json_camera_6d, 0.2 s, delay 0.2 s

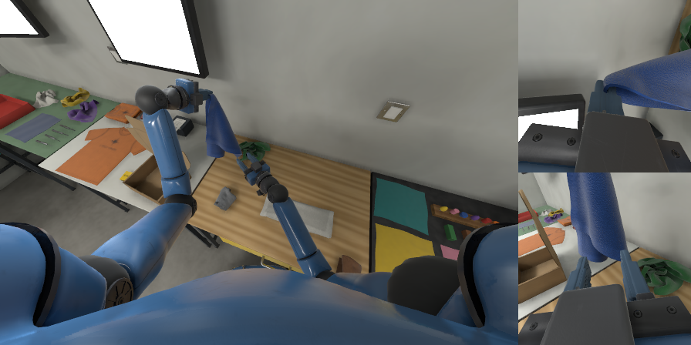R -63 -57 738, -58 -61 54, 81 -49 32, 43. L -190 -290 637, 43 -44 79, -19 81 55, 3. Base. Head 0 56. Camera 1662, 0 -56 -83
{"right": {"position": [-0.063, -0.057, 0.738], "rotation": [-0.074, -0.623, -0.779, 0.808, -0.495, 0.320], "gripper": 0.043}, "left": {"position": [-0.190, -0.290, 0.637], "rotation": [0.884, 0.387, -0.263, -0.190, 0.810, 0.555], "gripper": 0.003}, "base": [0.000, 0.000, 0.000], "head": [0.001, 0.977]}

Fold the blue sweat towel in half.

{"right": {"position": [-0.063, -0.057, 0.737], "rotation": [-0.074, -0.623, -0.779, 0.808, -0.495, 0.320], "gripper": 0.043}, "left": {"position": [-0.190, -0.290, 0.637], "rotation": [0.883, 0.388, -0.262, -0.191, 0.809, 0.556], "gripper": 0.000}, "base": [0.000, 0.000, 0.000], "head": [0.001, 0.977]}
